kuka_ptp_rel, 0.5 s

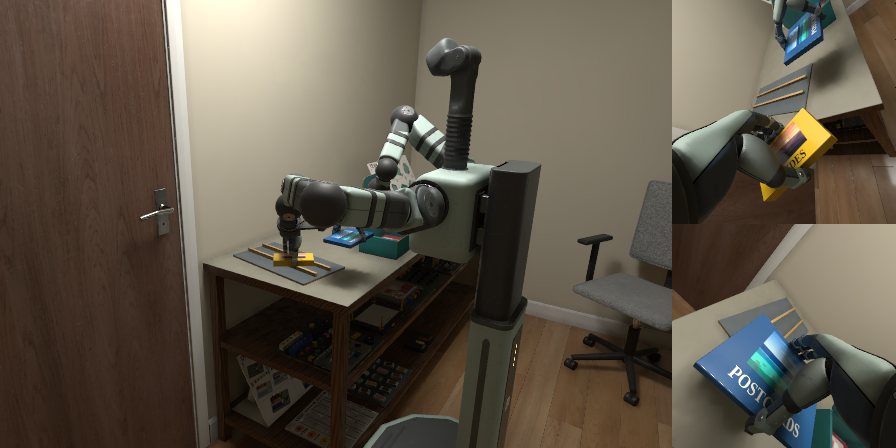R joints 129 5 62 132 68 17 33, 403 -38 931, 0 0 -100, 100 0 0, 81, tips 13 -18 99, 17 96 100, 4 96 101, -10 96 99. L joints 154 76 29 130 47 -11 -86, 396 255 946, -1 0 -100, -64 77 1, 51, tips 13 -7 104, 18 -70 105, 3 -71 105, -11 -71 102. Torso joints 702. Base. Camera -354 1190 1413, 53 -80 -29, -83 -56 2

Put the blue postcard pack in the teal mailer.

R: PTP_REL {A1 0.03, A2 0.46, A3 -0.15, A4 0.40, A5 -0.10, A6 0.27, A7 -0.06}
L: PTP_REL {A1 -0.15, A2 -0.44, A3 0.19, A4 0.32, A5 -0.23, A6 0.23, A7 0.56}
L: GRIP(35.9)
SET_base({forward -9.9, left -61.3, turn_left 0.58})
